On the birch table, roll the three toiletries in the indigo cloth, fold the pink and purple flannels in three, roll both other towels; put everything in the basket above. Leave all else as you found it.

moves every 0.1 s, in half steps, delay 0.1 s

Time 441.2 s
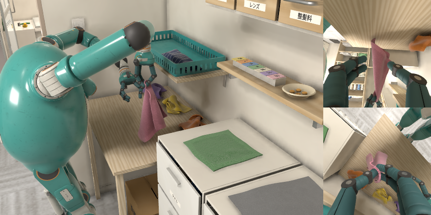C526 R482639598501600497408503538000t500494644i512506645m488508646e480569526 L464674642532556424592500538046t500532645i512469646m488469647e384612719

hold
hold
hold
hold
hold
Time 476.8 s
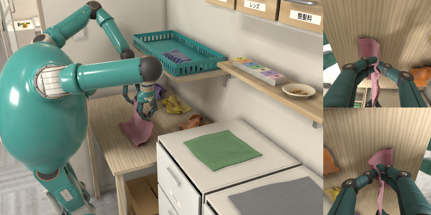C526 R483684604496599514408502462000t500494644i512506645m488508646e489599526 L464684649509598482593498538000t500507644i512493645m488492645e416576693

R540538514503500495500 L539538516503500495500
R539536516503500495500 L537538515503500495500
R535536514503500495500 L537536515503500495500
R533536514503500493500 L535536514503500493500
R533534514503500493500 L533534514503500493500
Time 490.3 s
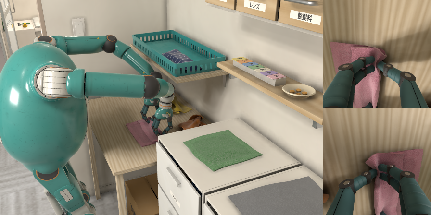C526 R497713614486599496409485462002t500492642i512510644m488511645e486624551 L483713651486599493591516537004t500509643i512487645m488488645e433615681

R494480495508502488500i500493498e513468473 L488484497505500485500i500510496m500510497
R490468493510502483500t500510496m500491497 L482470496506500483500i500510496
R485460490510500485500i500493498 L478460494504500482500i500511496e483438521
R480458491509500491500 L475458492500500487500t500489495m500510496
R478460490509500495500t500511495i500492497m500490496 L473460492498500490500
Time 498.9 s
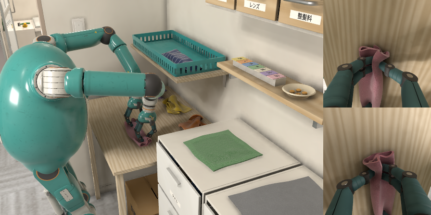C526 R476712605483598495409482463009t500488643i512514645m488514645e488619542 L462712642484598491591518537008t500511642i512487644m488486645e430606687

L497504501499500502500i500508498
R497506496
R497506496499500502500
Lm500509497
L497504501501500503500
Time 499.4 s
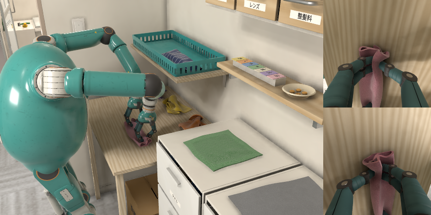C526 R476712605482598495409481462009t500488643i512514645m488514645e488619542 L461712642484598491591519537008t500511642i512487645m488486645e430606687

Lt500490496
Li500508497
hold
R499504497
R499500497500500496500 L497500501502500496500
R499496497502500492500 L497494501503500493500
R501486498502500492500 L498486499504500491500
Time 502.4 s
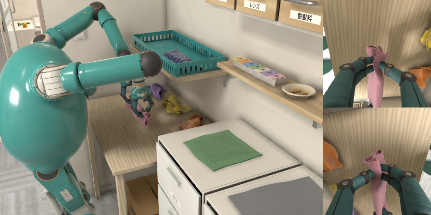C526 R477679606507599510408510463008t500487644i512512645m488512645e489595532 L461679643509600503592490538007t500512644i512489645m488488646e420576688

R494546495489500515500 L494546495492500516500i500509497
R493564492489500515500i500491497 L490564493492500516500t500487494i500510496
R490572493490500515500m500491497e503544521 L491572491492500516500m500511496
R492568494490500515500 L493570492492500516500
R499558497491500514500t500512495 L497560496494500513500
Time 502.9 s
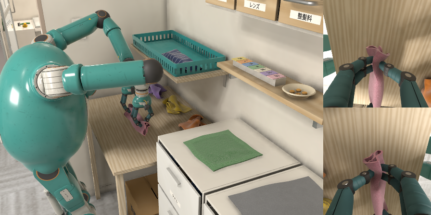C526 R474695605493600501408494462008t500488644i512513645m488513645e490606537 L459695641494600497592507538007t500511644i512488646m488487646e427591688

R504548502493500510500 L504548502496500509500
R509540504497500507500m500490496 L509538504496500509500
R512534503498500508500 L513534506496500509500
R514532507499500506500i500489496 L514532507497500505500
R516530508498500504500 L516530508498498504500
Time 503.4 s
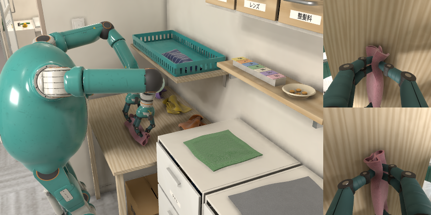C526 R476707605484599496409483462007t500489643i512513646m488513646e489616541 L461707642485599492591517537007t500511644i512488646m488487647e429602687

R517526506 L516526508
R517520506499500502500 L514520507499500502500
R514512504 L513512506
R508506502 L509508504
R506504501t500510496i500491497m500491497 L505506503501500498500t500490496i500510497m500510496
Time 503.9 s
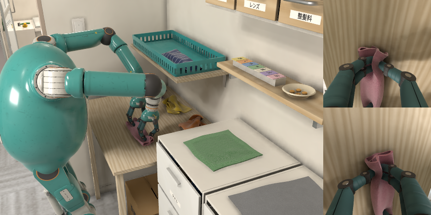C526 R480712607482598495409481462007t500489643i512513646m488513646e488620543 L465712644483598491591519537007t500511644i512487646m488487646e430607686

R506504501499500497500t500503499i500496499m500496499 L505504503t500496499i500505499m500505498
R506504501500500496500t500494501i500504500m500504500 L505504504502500496500t500506501i500496500m500497500
Rt500495502i500502501m500502501 L505504504t500506501i500498500m500498500
R504502500501500498500t500488502i500509501m500509501 Lt500513501i500490500m500491500
R504502500501500498500t500492501i500506501m500506501 L504502502502500496500t500509501i500493501m500494500
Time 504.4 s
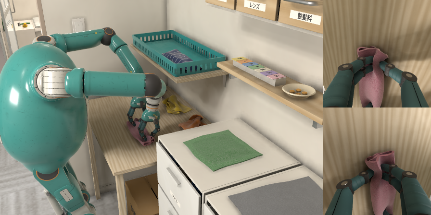C526 R481712607483598495409483462015t500483645i512516646m488516646e488620544 L466712644484598492591518538015t500516645i512485646m488484646e430607686

R503502499502500496500t500487500i500513500m500514500 Lt500510501i500486501m500487501
R503500499t500497500i500508500m500509501 L502500501t500502500i500491501m500492501
Rt500494500i500514500m500514500 L499500502501500498500t500507500i500484500m500485500
R500500500501500498500t500499500i500509500m500509500 L500500500t500502500i500491500m500492500
R500498500t500493500i500514499m500514499 L500498500502500496500t500508500i500485500m500486499e503488495
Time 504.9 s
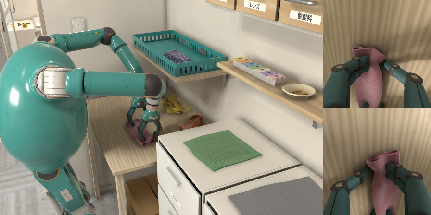C526 R482712607485599496409484462037t500473646i512527646m488528647e488619543 L466712644486599492591516538036t500526646i512473646m488473647e430607686

R500498500501500498500 Lt500506500i500489500m500490499
R498492499502500492500i500505500m500504500e502482501 L498492499503500495500
R495486497504500486500i500497501m500496501e504472495 L496486498505500489500i500501500m500502500
R490476498508500484500i500494501m500494501 L493478497508500484500i500507500m500506501
R487476494508500484500t500501500i500499501m500499501 L486476496508500484500t500499500i500503500m500503501
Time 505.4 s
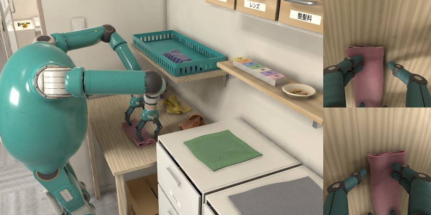C526 R481709607492600499408492462054t500466646i512538646m488537647e489614542 L466709644493600496592508538056t500534646i512460646m488461646e430600685

R479480492507500486500t500503500i500495500m500495500 L479478492508500484500t500497500i500505500m500505501
R470486488504500486500t500504500i500495500m500495500 L470486488507500486500t500496500i500506500m500506500
R467492486504500486500t500505500 L467492486503500488500t500495500i500511500m500510500
R468494487506500487500t500504500i500495500m500494500 L468494487503500488500t500495500i500505500m500505500
R480496491503500493500t500503500i500495500m500494500 L480496491504500491500t500497500i500505500m500505500
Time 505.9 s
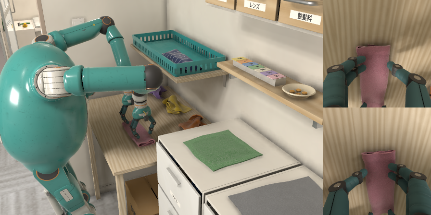C526 R474705605506600505408508462044t500470646i512532647m488531647e490610539 L459705642507600501592493538043t500530646i512470646m488470647e430591684

Rt500502499i500498499m500498499 L491500496t500497500i500501500m500502500
R500502500500500500500t500507498i500495499m500496499 Lt500492498i500506499m500506499
Rt500501500i500498500m500499500 Lt500497500i500502500m500502500
Ri500500501 L500500500t500499500i500501500
R491504496t500499500i500500501 L491504496t500501500m500500501
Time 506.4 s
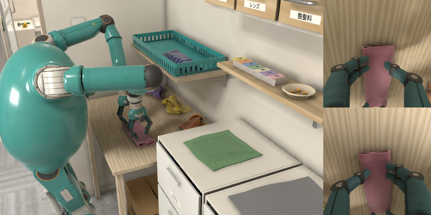C526 R473705604509599506408510462034t500475645i512527646m488526646e490609539 L457705641510599503592490538031t500523645i512474646m488475646e430591684

R478512490499500497500t500505499i500496499m500496499 L477510489501500498500t500495499i500504499m500504499e505504494
R471520486t500504500i500495500m500496500 L467518486t500497500i500504500m500504500e507512494
R470524488501500498500t500504501i500494500m500495500 L467520486m500505500e505520498
R477524492501500498500m500496500 L477522489499500497500i500503501e504524500
R491522496t500504499i500496499 L490522493t500497500i500501500m500502500
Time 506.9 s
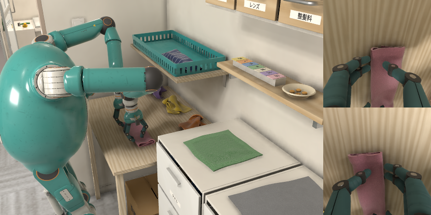C526 R466709601510599506408512462027t500478645i512522647m488523647e489613540 L450709638511599503592488538026t500521645i512478646m488479647e431594683

R498518499t500511497i500492498m500492498 L496520498500500500500t500490497i500506498m500506498
R500514500t500501500i500499500m500499500 L502514501t500500501i500501500m500501500
R502508501t500500501i500500501 L502508501t500501500m500501500
R502504501501500498500i500501501m500502501 Lt500497500i500503500m500504500
Rt500501500i500499500m500499500 L502502501501500498500t500500501i500504501m500502501
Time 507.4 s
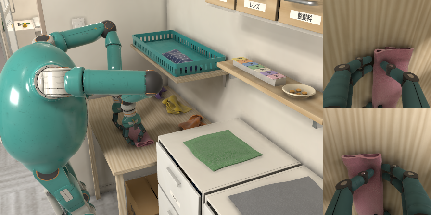C526 R466713601511599506408512462017t500484644i512518646m488519646e489616540 L450712637512599503592488538019t500517645i512480646m488482646e432598683

R504504500501500498500t500507498i500493498m500493499 L504502502t500499500i500501500m500501500
R506504501t500501501i500495500m500496500 L504502502501500498500t500495499i500504499m500504499
R505502503501500498500t500500501m500496500 L505500503t500500501i500501500m500501500
R504502502t500500502i500497501m500497501 L505500503501500498500t500497499i500504499m500504499
R506502501499500497500t500502500i500497499m500497499 L505500503501500498500t500499502i500502501m500502501
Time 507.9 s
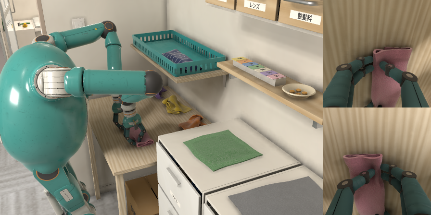C526 R467713601513599507409515462011t500487644i512515647m488515646e489616540 L451712638514599504592486538012t500513644i512484646m488486646e432598683

R508502502t500508497i500492497m500492497 L505502503501500498500i500504500m500504500
Rt500514494i500488495m500488495 L505502503t500499502i500503501
R504502502 L505500503t500499500i500504500m500504500
R505502503 L505500503t500497499i500502499m500503499
Rt500511495 Lt500490496i500507497m500508497
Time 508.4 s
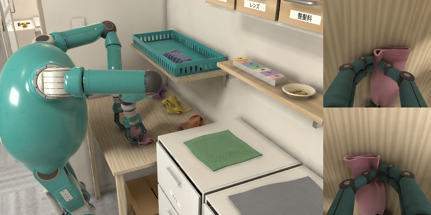C526 R468713602514599507409516462001t500492643i512510645m488510645e489616541 L452712638515599504591485537006t500511645i512488647m488488647e432598683

Ri500491496m500491497 Lt500485493i500511495m500512495
L502502501t500485493i500511496m500512495
Lt500488494
L502502501
Li500510496
Lt500488494
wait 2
R507490503 L505490503m500511496
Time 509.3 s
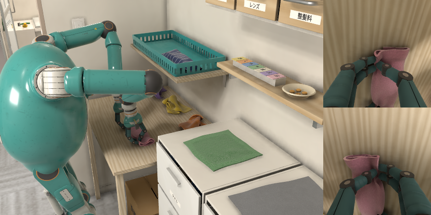C526 R468713602514599507409516462001t500492643i512510645m488510645e489616541 L452712638515599504591485537000t500506644i512490646m488491646e432598683

R513478506 L513478506
R516472508i500491497 L517470506e495468496
R515472505 L519472507e496468494
R515480505 L519482507
R513492506t500511495 L514494507
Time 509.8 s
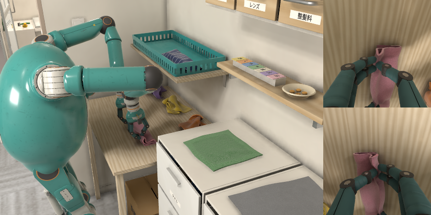C526 R472706603514599507409516462001t500492643i512509645m488510645e489611540 L456706640515599504591484537000t500506644i512491645m488492646e431592683

R511498505 L513498506
R507500503 L511500505
R498510499i500491496 L502510501
R493522497 L493522497
R491528496 L491526496
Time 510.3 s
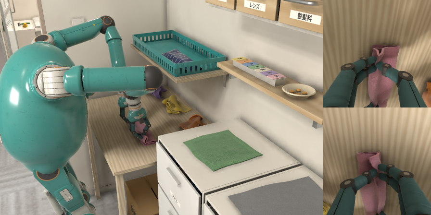C526 R473708604514599507409516462001t500492644i512509645m488510645e489612540 L458708641515599504591485538000t500506644i512491645m488492646e431593683

R491526496 L493524497
R495514497 L495516497
hold
R498502499
hold
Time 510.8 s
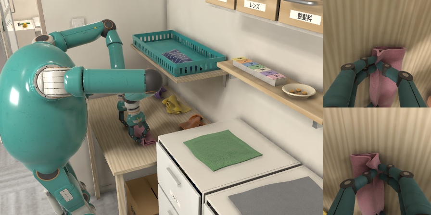C526 R472711603514599507409516462001t500492644i512509645m488510645e489614540 L457711640515599504591484537000t500506644i512491645m488492646e431596683

hold
Ri500491497 L498500499
R498498499t500510495i500492497m500492497 Lt500494497i500505498m500506497
R495496497t500506497i500495498m500495498 L496498500t500503500i500499500m500499500
R493496497t500498500i500502500m500502500e502492501 L492496498t500508502i500495501m500494501
R493496497t500491501i500507501m500507501e502492501 L493494497t500512502i500491501m500490501e502492496
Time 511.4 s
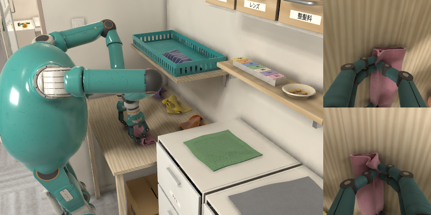C526 R471711603514599507409516462001t500491644i512509645m488510645e489614541 L456711640515599504591485537000t500508644i512490645m488492646e431596683

R493494497t500491502i500507501m500507502e501494498 L493492497i500494501m500492501e501490494
R493490497499500502500t500488502i500509501m500509501e499492497 L493490497499500502500t500512501i500493501m500492500
R492488498500500504500t500493501m500505501e501492498 L493490497498498504500t500504500i500497500m500496500
R492488498500500504500t500494500i500506500m500506500 L493490497498500504500t500505500i500494500m500495500
R496488498497500505500i500504500 L495488497497500505500m500496500
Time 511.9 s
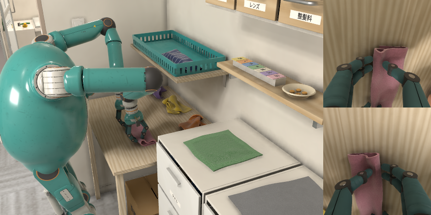C526 R469709602512599507409514462023t500479646i512519647m488519647e490612540 L454709639513599504591486538023t500522646i512482647m488481647e431593683

R505484503496500509500t500495500i500506500m500506500 L505484503498500510500t500505500i500493500m500494500
R513486506494502513500i500504500 L514484507496500514500t500503500i500496500m500496500
R523488508493500514500t500493500i500507500m500507500 L524486509493500514500t500506500i500493500m500493500e496486498
R530490512495500515500t500496500i500504500m500504500 L530490512493500514500t500503500i500497500m500496500
R535494514497500512500t500494500i500506500m500506500 L535496514494500513500t500506500i500494500m500494500
